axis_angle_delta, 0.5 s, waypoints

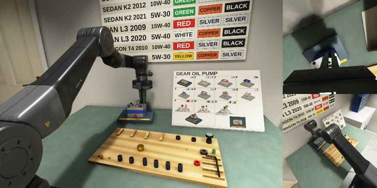R 799 -80 101, -1 0 -100, -31 -95 0, 9. Base. Camera -94 -308 410, 93 25 -28, 24 -97 -5

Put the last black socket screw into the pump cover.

position: -0.1 -0.1 -0.4; rotation: 0.02 -0.03 -1.00 10.0; gripper: 0.0
base: 0.0 0.0 0.0
